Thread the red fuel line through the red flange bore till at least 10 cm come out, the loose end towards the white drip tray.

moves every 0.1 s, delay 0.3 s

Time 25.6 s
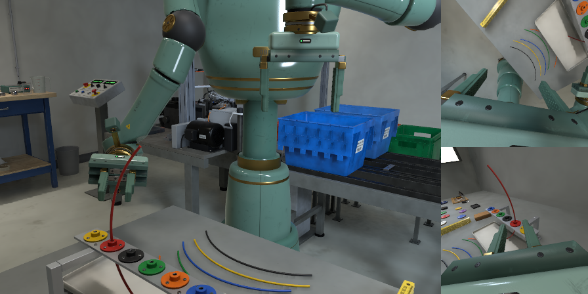C513 R459560410516514402402489482034e486489468 L540525420501600500400501504110e604477451

done
